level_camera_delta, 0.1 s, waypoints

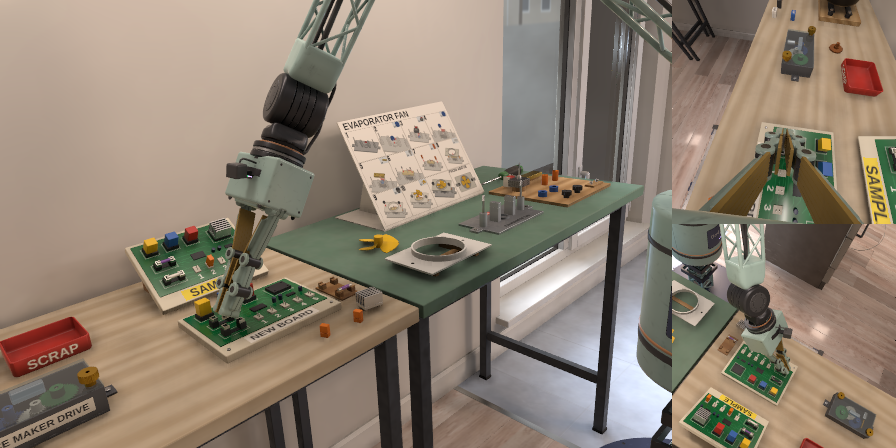R -205 376 784, -39 86 -34, -66 0 75, 5. Base. Camera 446, -3 31 95, 100 8 0

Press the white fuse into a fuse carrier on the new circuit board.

R500507501499499501495 B500500500
